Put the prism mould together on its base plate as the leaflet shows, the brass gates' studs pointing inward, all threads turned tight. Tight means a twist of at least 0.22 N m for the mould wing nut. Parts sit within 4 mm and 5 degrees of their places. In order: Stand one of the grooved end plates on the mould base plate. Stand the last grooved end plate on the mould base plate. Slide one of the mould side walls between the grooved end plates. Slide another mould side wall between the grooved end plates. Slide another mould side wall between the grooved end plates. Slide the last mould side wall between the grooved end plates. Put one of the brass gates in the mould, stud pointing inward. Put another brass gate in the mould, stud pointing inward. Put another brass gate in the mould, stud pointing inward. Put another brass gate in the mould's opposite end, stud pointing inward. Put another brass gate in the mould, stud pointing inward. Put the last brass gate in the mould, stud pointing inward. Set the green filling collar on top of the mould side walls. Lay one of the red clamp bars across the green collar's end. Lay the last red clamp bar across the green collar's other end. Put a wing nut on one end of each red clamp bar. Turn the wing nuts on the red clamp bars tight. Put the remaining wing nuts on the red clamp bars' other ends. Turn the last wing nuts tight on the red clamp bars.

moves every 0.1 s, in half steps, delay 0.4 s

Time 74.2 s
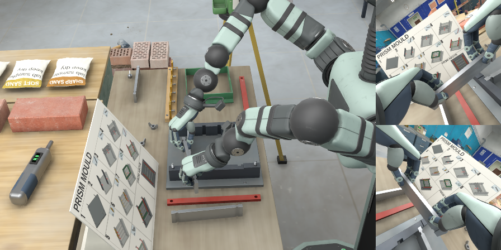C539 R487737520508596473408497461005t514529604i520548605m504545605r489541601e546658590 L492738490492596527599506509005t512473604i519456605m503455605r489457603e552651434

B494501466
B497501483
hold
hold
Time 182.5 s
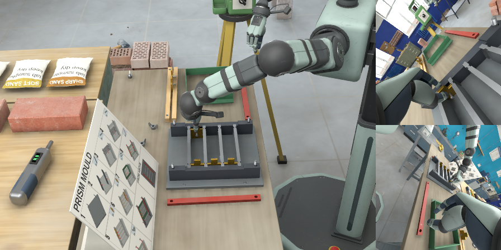C539 R552733643500600500449500414009t513524605i513554605m505536562r492534555e605644705 L495754560501600505503505400001t513472604i514454604m505462553r491463547e548667516

L494448528500484500500i499492500m500501504r500501504
L491462551500472500500i500501500m500501506r500501504
L485478564498464501500t500501500r500501504
L482490568498460501500m500500504r500501504
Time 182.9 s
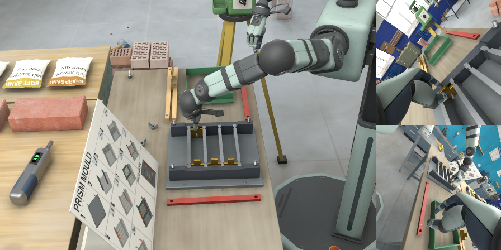C539 R552733643500600500449500414009t513524605i513554605m505536562r492534555e605644705 L494751560501600505503505400008t513474604i513445605m505462554r492464548e548666516

L482498568500460500500
L482498568501460502500i500501500m500500502
L482498568501460502500
L482496568500460500500
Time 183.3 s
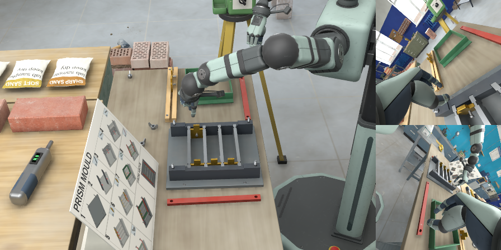C539 R552733643500600500449500414009t513524605i513554605m505536562r492534555e605643705 L492745571500600503524503403011t513476604i512443605m505464560r492465554e550662516

L483496570500460500500
L483496570500460500500
L483498570500460500500
L483498570500462500500
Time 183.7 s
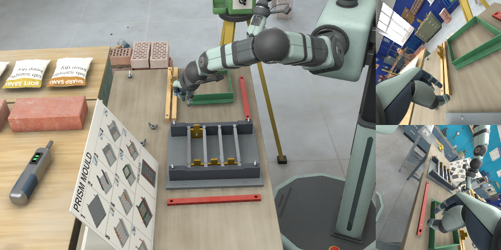C539 R552733643500600500449500414009t513524605i513554605m505536562r492534555e605643705 L487745585499600503552503414011t513477604i512444605m506464562r492466555e545661522

L483498570500462500500
L483498570500460500500
L483498570500460500500
L483496570500460500500
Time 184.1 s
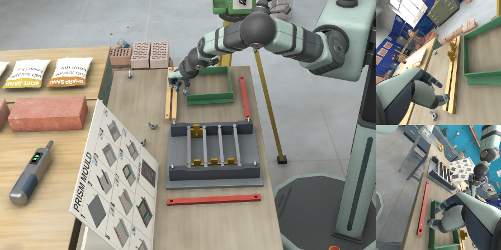C539 R552733643500600500449500414009t513524605i513554605m505536562r492534555e605643705 L483745600499600501575501433011t513477604i512444605m506464562r492466555e538657535

L485496569500460500500
L485498569500460500500
L483500565500462500500
L484500561500464500500
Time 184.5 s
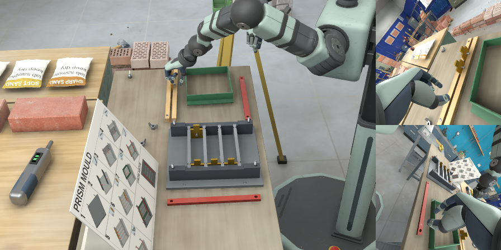C539 R552733643500600500449500414009t513524605i513554605m505536562r492534555e605643705 L479745614500600500591500458011t513477604i512444605m506464562r492466555e533654555

L489508548500472500500
L495516530500482500500
L498512512500492500500
hold
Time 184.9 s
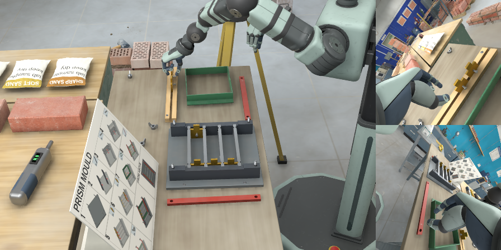C539 R552733644500600500449500414009t513524605i513554605m505536562r492534555e605643705 L475745628500600499599500485011t513477604i512444605m506464562r492466555e532655577

hold
hold
hold
hold
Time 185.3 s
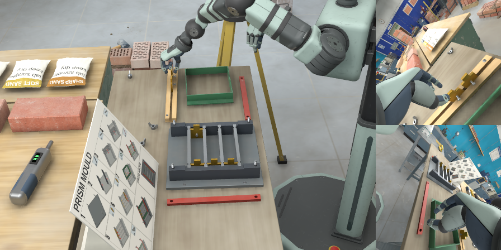C539 R552733644500600500449500414009t513524605i513554605m505536562r492534555e605643705 L473747634501600499600499497011t513477604i512444605m506464562r492466555e532660588

hold
L501500497
hold
L501498497
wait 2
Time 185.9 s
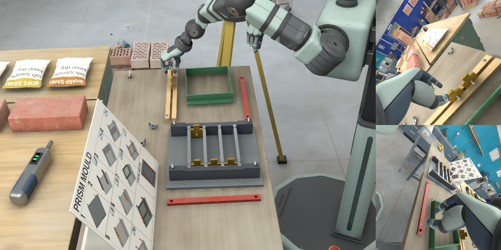C539 R552733644500600500449500414009t513524605i513554605m505536562r492534555e605643705 L473747634500600499600500497011t513477604i512444605m506464562r492466555e532660588

L502516499
L504534498
L504540498
L504532498
L501518497
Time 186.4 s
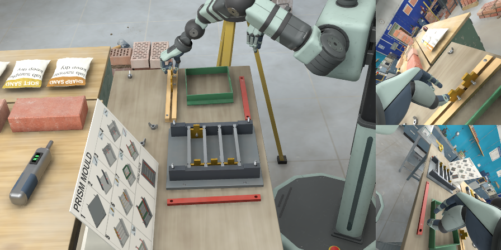C539 R552733644500600500449500414009t513524605i513554605m505536562r492534555e605643705 L473747634500600499600500497011t513477604i512444605m506464562r492466555e532660588

hold
hold
Lt500499500i500502500
Lt500496500i501505500
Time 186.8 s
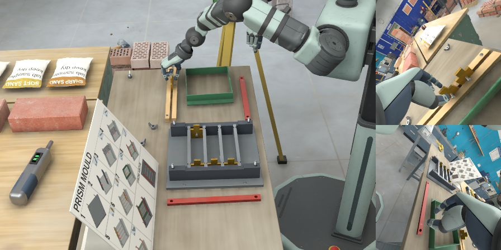C539 R552733644500600500449500414009t513524605i513554605m505536562r492534555e605643705 L473755634501600499600499497011t513477604i512444605m506464562r492466555e530664589

hold
Lt500496500i501505500
Lt499496500i500505500
Lt500496500i500505500
Lt500496500i500505500
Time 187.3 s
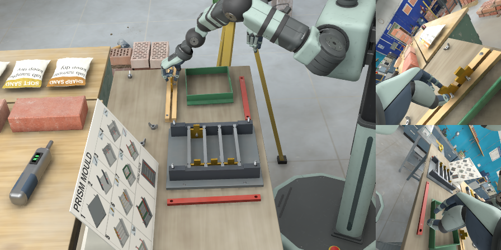C539 R552733644500600500449500414009t513524605i513554605m505536562r492534555e605643705 L473755633500600499600500497010t513476604i513445605m506464562r492466555e530665589

Lt500496500i501505500
Lt500498500i500503500
Lt500496499i501505498m500500499
Lt501492497i502509496m500500498r500500498
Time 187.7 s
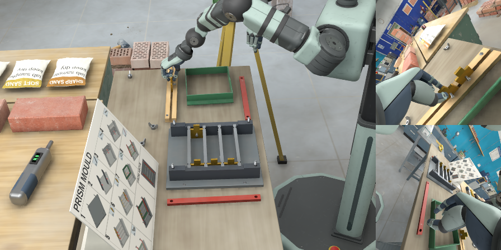C539 R552733644500600500449500414009t513524605i513554605m505536562r492534555e605643705 L473755633500600499600500497000t513471604i513452605m506464562r492466555e530665589

Lt501488496i502511495m500500497
Lm500500497r500500498
Lt501488496i501511496m500500497r500500498
Li502511496m500500497r500500498
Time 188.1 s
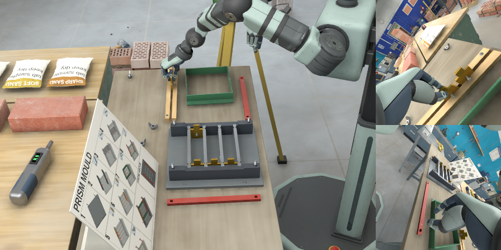C539 R552733644500600500449500414009t513524605i513554605m505536562r492534555e605643705 L473755633500600499600500497000t513470605i513454606m506464562r492466555e530665589

Lr500500498
Lm500500497r500500498
L502496499
L502482499m500500498r500500498
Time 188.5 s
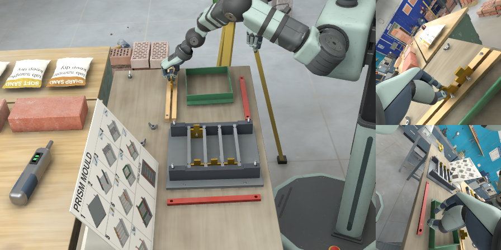C539 R552733644500600500449500414009t513524605i513554605m505536562r492534555e605643705 L473756633500600499600500497000t513468604i514454605m506463558r492466553e530665589

L502464499
L504436498m500499498r500499498
L505416496500504500500
L511418480501512502500e516454455
L518432460501522502500t502489496r500499498
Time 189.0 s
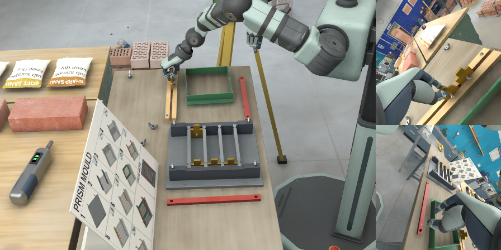C539 R552733644500600500449500414009t513524605i513554605m505536562r492534555e605643705 L473755633501600499600499497000t513468604i514454606m506463555r492466550e530664589

L524460443501530502500
L528484437500534500500
L530496436500536500500
L530498436501538502500
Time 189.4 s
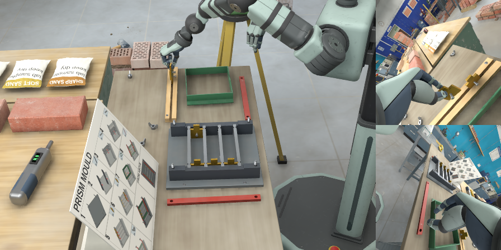C539 R552733644500600500449500414009t513524605i513554605m505536562r492534555e605643705 L474740632500600499600500493000t512468604i514455606m506462553r492465548e534655584

L532500435501538502500
L532498435500536500500
L532498435500536500500
L532498435500538500500
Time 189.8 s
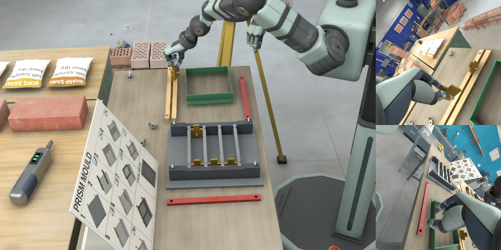C539 R552733643500600500449500414009t513524605i513554605m505536562r492534555e605643705 L479735621499600500596501473000t512468604i514454606m506462553r492464547e536649564

L532498435501538502500e528534404
L532498435501538502500e534538408
L532500435500538500500e537538420
L531498438500536500500
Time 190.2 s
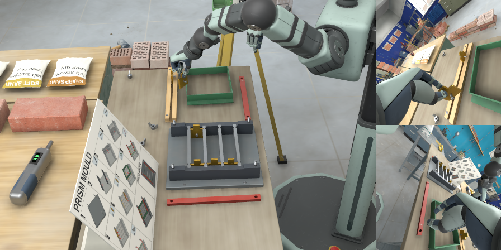C539 R552733643500600500449500414009t513524605i513554605m505536562r492534555e605643705 L486735606498600501583502444000t512468604i514454606m506462553r492464547e540650542

L528498447500532500500
L525500455500526500500e522552448
L523500460499524498500e508606436
L525500451499530498500t503489496e505640438
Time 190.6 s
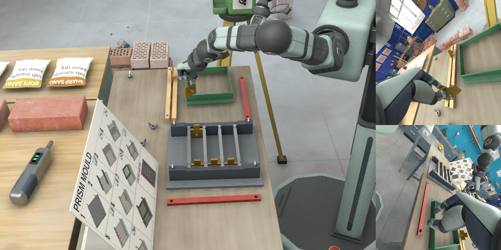C539 R552733643500600500449500414009t513524605i513554605m505536562r492534555e605644705 L491735594498600503567504425000t512468604i514454606m506462553r492464547e548657522

L531500438499534498500e510628455
L534498434500536500500e514594475
L534498436500538500500
L534500441499536498500
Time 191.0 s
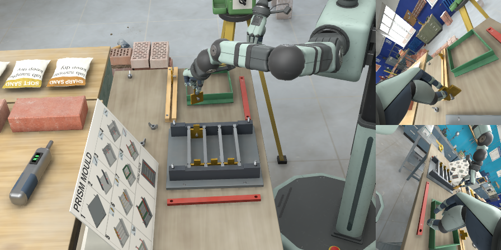C539 R552733644500600500449500414009t513524605i513554605m505536562r492534555e605644705 L497735583498600504546505411000t512468604i514454606m506462553r492464547e553671509

L533506443499534498500
L523518456497526499500e506508500
L515530472497514499500e507502497
L508524488
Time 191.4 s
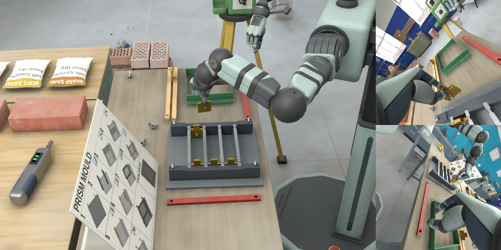C539 R552733643500600500449500414009t513524605i513554605m505536562r492534555e605644705 L503735569499600506521506402000t513468604i514454606m506462553r492464547e556695502

hold
L503498501
hold
hold
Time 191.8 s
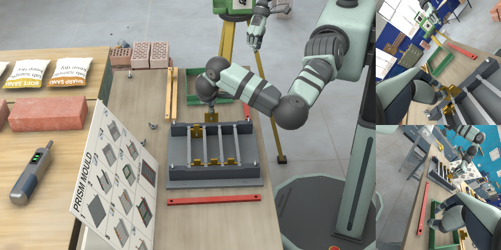C539 R552733643500600500449500414009t513524605i513554605m505536562r492534555e605644705 L507739561501600506503506400000t513468604i514454606m506462553r492464547e557699501

hold
hold
hold
L505496502
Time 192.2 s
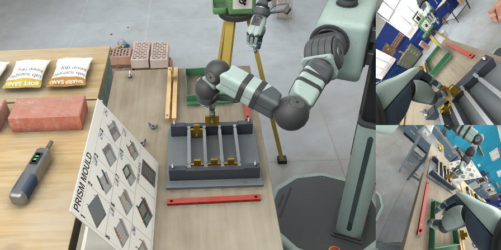C539 R552733643500600500449500414009t513524605i513554605m505536562r492534555e605643705 L507740560501600506502506400000t513468604i514454606m506462553r492464547e557699501

hold
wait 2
L500504500
L500508500
L500510500500498500500
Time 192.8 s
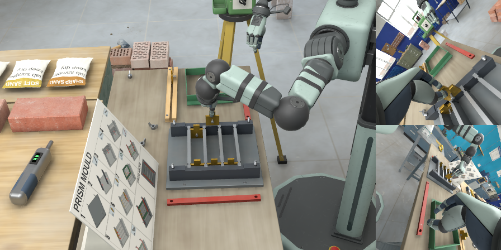C539 R552733643500600500449500414009t513524605i513554605m505536562r492534555e605643705 L507740560501600506503506400000t513468604i514454606m506462553r492464547e558700501

L500510500500496500500
hold
hold
hold
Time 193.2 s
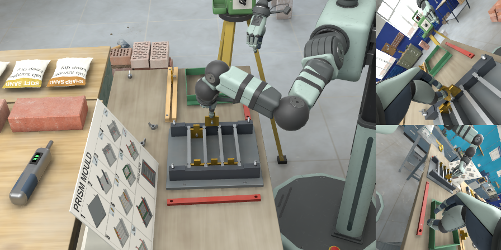C539 R552733643500600500449500414009t513524605i513554605m505536562r492534555e605643705 L507741560501600506502506400000t513468604i514454606m506462553r492464547e557700501

hold
L503498503499500503500
L503500503
L503502501e504494498
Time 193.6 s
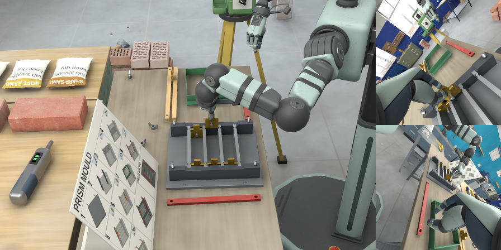C539 R552733643500600500449500414009t513524605i513554605m505536562r492534555e605643705 L507743560501600506504506400000t513468604i514454606m506462553r492464547e558700501

L504504500e504492498
L504506500
L503506501
L503506501
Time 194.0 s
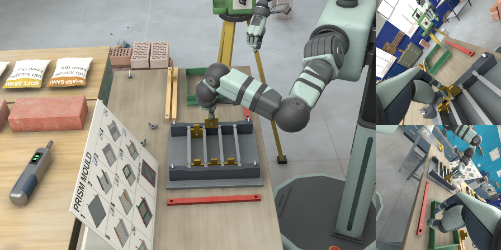C539 R552733643500600500449500414009t513524605i513554605m505536562r492534555e605643705 L507743560500600505504505400000t513468604i514454606m506462553r492464547e558701501

hold
hold
hold
L500496500
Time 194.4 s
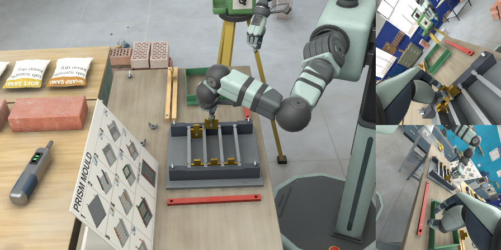C539 R552733643500600500449500414009t513524605i513554605m505536562r492534555e605644705 L507744560500600506504506400000t514468604i514454606m506462553r492464547e559700501

L502490499
L503486501
L503484501
L503486501
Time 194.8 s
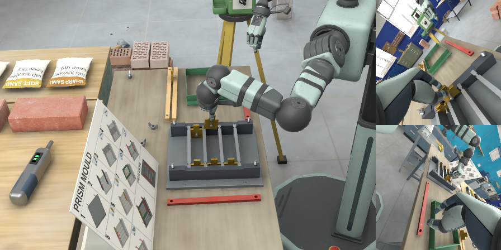C539 R552733643500600500449500414009t513524605i513554605m505536562r492534555e605644705 L507744560500600506504506400000t514468604i514454606m506462553r492464547e559700501

hold
hold
hold
L503500501500502496500
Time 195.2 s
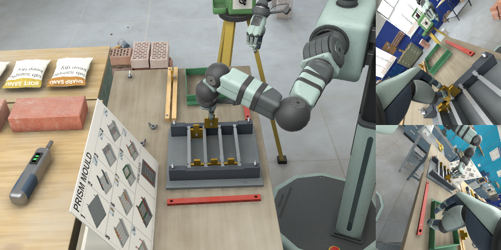C539 R552733643500600500449500414009t513524605i513554605m505536562r492534555e605644705 L507742560500600505504505400000t514468604i514454606m506462553r492464547e558700501

L503502501501506493500
L500504500501506493500
L500502500501506493500
hold
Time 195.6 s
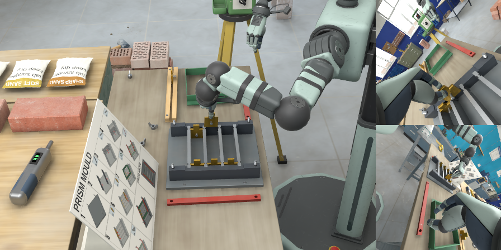C539 R552733643500600500449500414009t513524605i513554605m505536562r492534555e605644705 L507742560500600505504505400000t514468604i514454606m506462553r492464547e558699501

L503498501
L504498500500500500500
hold
L503498501
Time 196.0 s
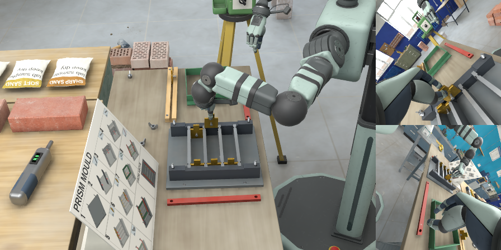C539 R552733643500600500449500414009t513524605i513554605m505536562r492534555e605644705 L506743560506600506500506400000t514468604i514454606m506462553r492464547e556696502

hold
L503498501499500498500
L503498503498500496500
L503500503498500496500
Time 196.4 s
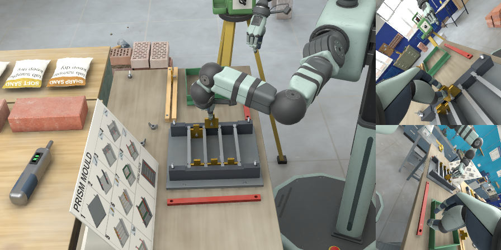C539 R552733643500600500449500414009t513524605i513554605m505536562r492534555e605644705 L506743560507600506500506400000t514468604i514454606m506462553r492464547e555695502

L503504501
L503506501
L503508501
L504506500
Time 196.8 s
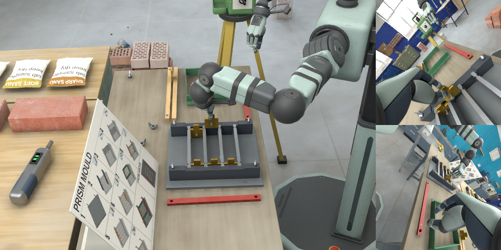C539 R552733643500600500449500414009t513524605i513554605m505536562r492534555e605644705 L506743560508599506500506400000t514468604i514454606m506462553r492464547e555694503

hold
L503498501
hold
hold
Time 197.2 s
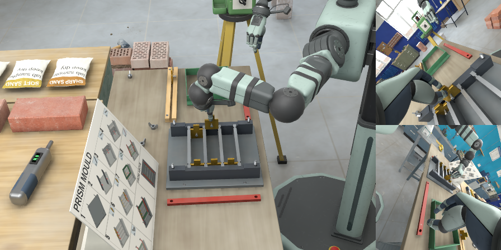C539 R552733643500600500449500414009t513524605i513554605m505536562r492534555e605644705 L506744560509599506500506400000t514468604i514454606m506462553r492464547e555694503

L503508501501502497500
L502522499500504496500
L502532499
L503534501
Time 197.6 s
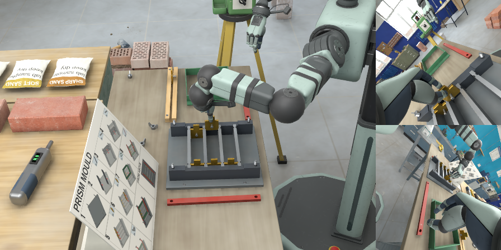C539 R552733643500600500449500414009t513524605i513554605m505536562r492534555e605644705 L506745560509599506500506400000t514468604i514454606m506462553r492464547e555694503

L504528500
L504518500
L503508501
hold
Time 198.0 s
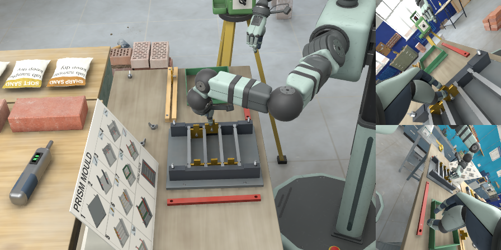C539 R552733643500600500449500414009t513524605i513554605m505536562r492534555e605644705 L506749560512599506498506400000t514468604i514454606m506462553r492464547e553693503

hold
hold
Lt501495498i501506498
Lt499500500i500499500
